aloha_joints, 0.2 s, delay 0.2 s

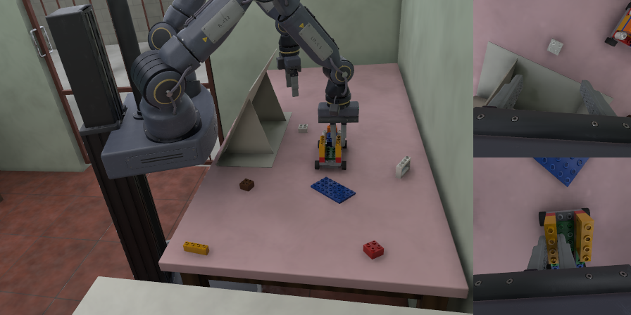R joints -22 64 -27 85 7 36 112, 530 -133 827, 0 0 -100, -95 33 0, 14. L joints -15 42 -9 105 -23 38 28, 453 140 911, 0 0 -100, 0 -100 0, 86. Torso joints 574. Base. Camera 213 -1149 1417, 1 87 -50, 99 -9 -14
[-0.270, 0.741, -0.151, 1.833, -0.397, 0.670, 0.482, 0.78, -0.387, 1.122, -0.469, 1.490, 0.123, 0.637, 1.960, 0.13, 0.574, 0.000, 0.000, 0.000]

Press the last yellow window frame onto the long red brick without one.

[-0.272, 0.738, -0.151, 1.836, -0.397, 0.669, 0.483, 0.78, -0.383, 1.119, -0.466, 1.485, 0.125, 0.649, 1.956, 0.27, 0.574, 0.000, 0.000, 0.000]
